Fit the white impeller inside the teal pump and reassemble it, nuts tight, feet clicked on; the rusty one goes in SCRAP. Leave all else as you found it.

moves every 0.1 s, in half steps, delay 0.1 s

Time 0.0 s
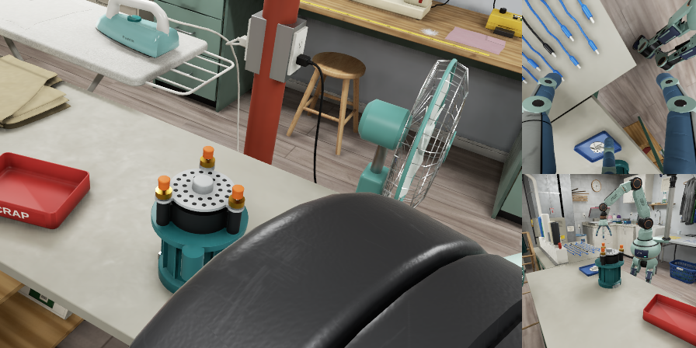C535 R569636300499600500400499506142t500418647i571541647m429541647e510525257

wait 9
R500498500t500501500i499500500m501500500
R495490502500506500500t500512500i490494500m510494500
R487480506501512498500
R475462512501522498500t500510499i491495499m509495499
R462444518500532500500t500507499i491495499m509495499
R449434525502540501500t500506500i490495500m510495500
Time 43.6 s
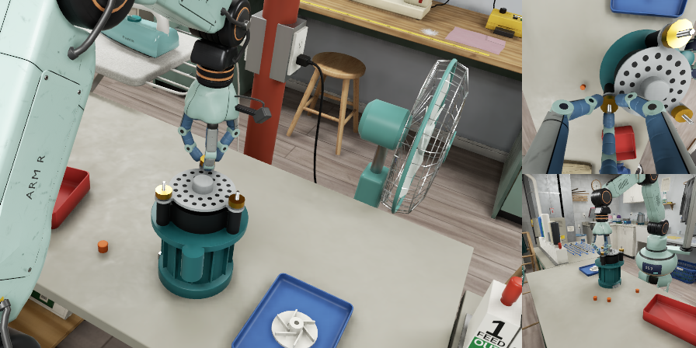C535 R493630440500600500427500432020t500482646i516509647m484509646e461533366

R501500498500474500500
hold
hold
R500500500500514500500t500506497i492495496m509497496
R500500500500534500500t500502499i497498499m503499499
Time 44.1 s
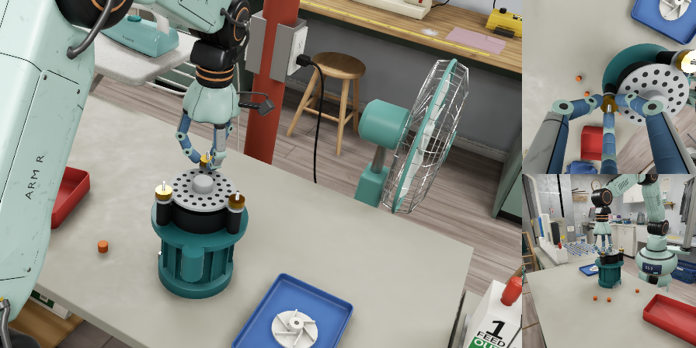C535 R493630440500600500442500418020t500482646i516509646m484509646e461533366

R501500498500568500500t500499500i501501500m499500500
R501500498502600501500t500497500i502502500m497501500
R500500500502616501500t500497500i502502500m497502500
R500500500499620502500m498501500
R500500500499620502500m498501500
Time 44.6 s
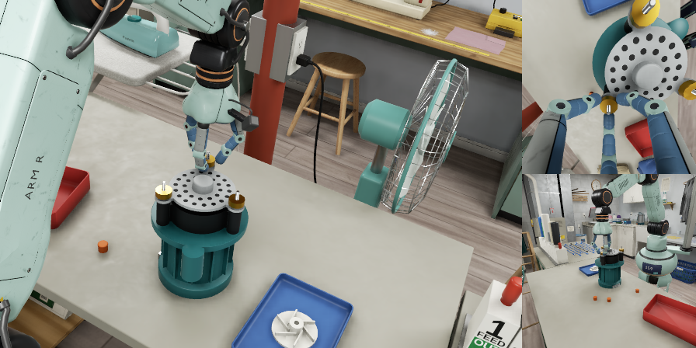C535 R493630439500600500401500484027t500478646i519510647m481511647e460533366

R500500500500618500500i501501500
R500500500500618500500
R500500500502620501500t500499500
R500500500501620503500
R500500500501618503500
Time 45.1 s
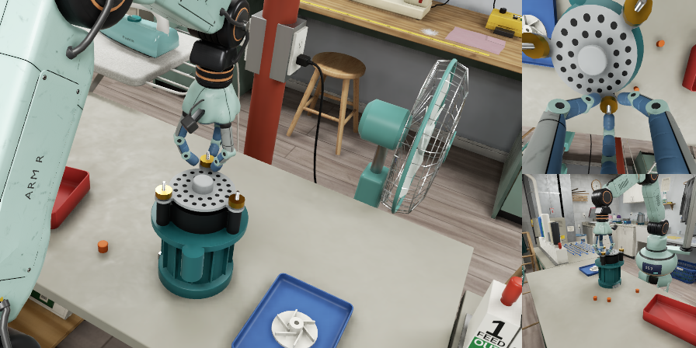C535 R493630439500600500442500582030t500477647i520511647m480511647e460533366

R500500500500618500500
R500500500500618500500
R499500502499618502500
R500500500501618503500
R500500500502620501500
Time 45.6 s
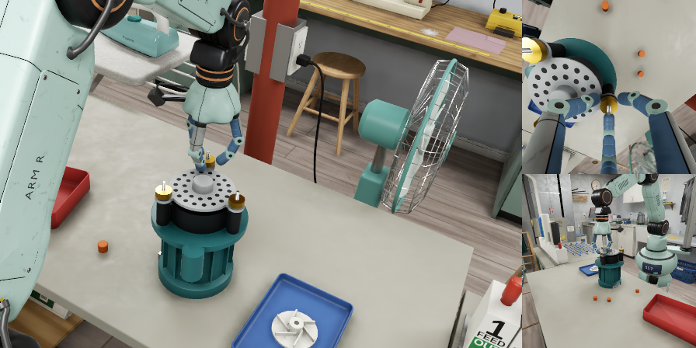C535 R493630440500600500547500588030t500477647i520511647m480511647e461533366

R500500500500620500500
R500500500499618502500
R500500500499618502500
R500500500500620500500
R500500500500618500500
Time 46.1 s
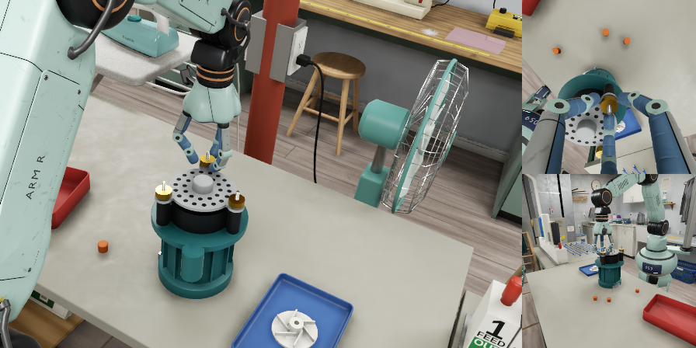C535 R493630440500600500600500497030t500477647i520511647m480511647e461533366

R500500500502618501500
R500500500502620501500
R500500500500618500500
R500500500500618500500
R500500500500618500500
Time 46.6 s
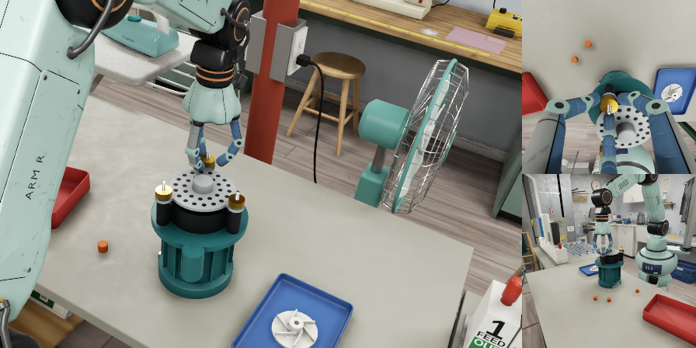C535 R493630440500600500552500414030t500477647i520511647m480511647e461533366

R500500500500610500500
R500500500500570500500
hold
R500500500500504500500
hold
